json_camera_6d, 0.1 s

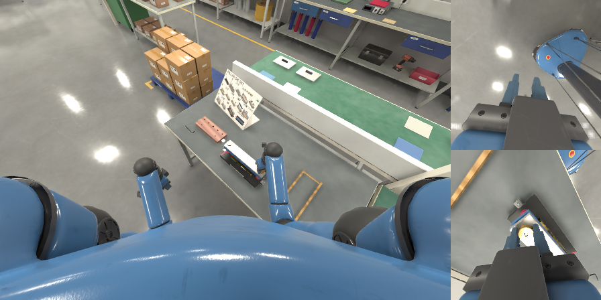R 206 114 843, 0 50 87, -96 23 -13, 31. L -303 177 763, 0 50 87, 80 52 -30, 30. Base. Head 0 60. Camera 928, 0 -50 -87
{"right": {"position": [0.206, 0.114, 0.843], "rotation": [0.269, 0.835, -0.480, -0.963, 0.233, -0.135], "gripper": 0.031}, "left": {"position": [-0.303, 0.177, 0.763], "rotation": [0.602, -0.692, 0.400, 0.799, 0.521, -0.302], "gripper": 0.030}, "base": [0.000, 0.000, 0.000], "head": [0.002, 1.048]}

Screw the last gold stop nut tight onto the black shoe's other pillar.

{"right": {"position": [0.207, 0.115, 0.843], "rotation": [0.275, 0.834, -0.479, -0.962, 0.238, -0.138], "gripper": 0.041}, "left": {"position": [-0.303, 0.177, 0.762], "rotation": [0.602, -0.691, 0.400, 0.799, 0.521, -0.301], "gripper": 0.030}, "base": [0.000, 0.000, 0.000], "head": [0.002, 1.048]}
